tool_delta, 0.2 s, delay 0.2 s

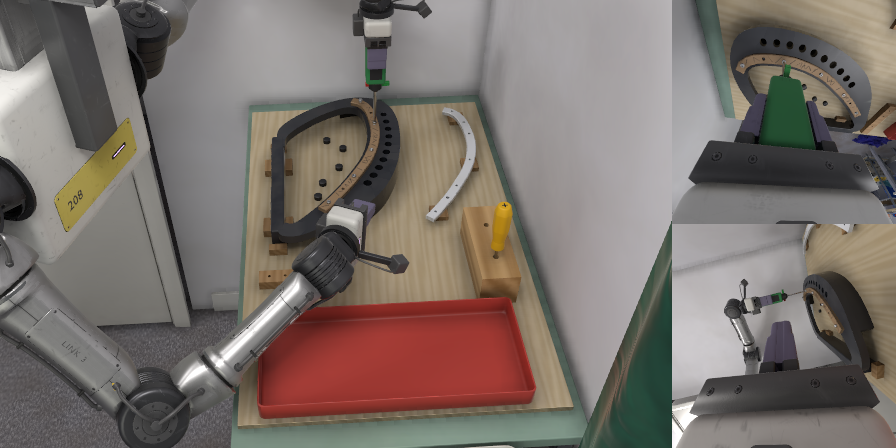R 28 871 945, 38 14 92, -6 99 -13, 0. L 67 838 1380, 0 100 0, 5 0 -100, 42. Base. Camera 1084, -1 69 72, 100 2 0

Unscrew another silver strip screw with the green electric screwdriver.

R500499500500500500501 L495533482500500500490 B500500500
